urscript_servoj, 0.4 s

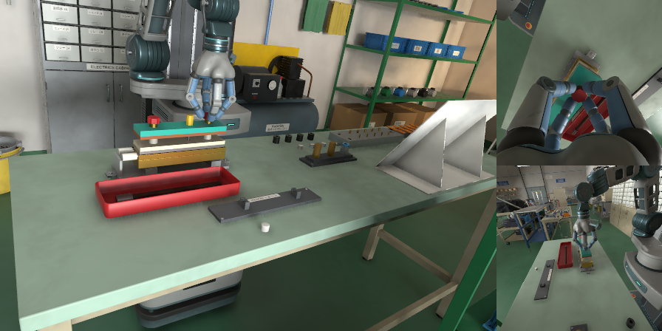R joints 102 -112 14 98 1 68 19, 395 -98 150, 0 0 -100, 99 -16 0, 23, tips 0 -21 157, 22 0 157, 0 21 157, -21 0 157. Torso joints 528. Base. Camera 1212 -485 404, -77 50 -40, 49 86 14
servoj([1.7799, -1.9578, 0.2399, 1.7180, 0.0121, 1.1864, 0.3298])
rq_move(218)
set_thumb([0.000, -0.021, 0.157])
set_index([0.022, 0.000, 0.157])
set_middle([0.000, 0.021, 0.157])
set_ring([-0.021, 0.000, 0.157])
set_torso([0.528])
set_base([0.000, 0.000, 0.0000])

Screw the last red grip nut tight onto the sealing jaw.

servoj([1.8555, -2.0195, 0.2896, 1.6518, 0.0012, 1.2066, 1.2495])
rq_move(241)
set_thumb([0.000, -0.006, 0.150])
set_index([-0.001, 0.000, 0.145])
set_middle([0.000, -0.002, 0.145])
set_ring([-0.002, 0.000, 0.146])
set_torso([0.529])
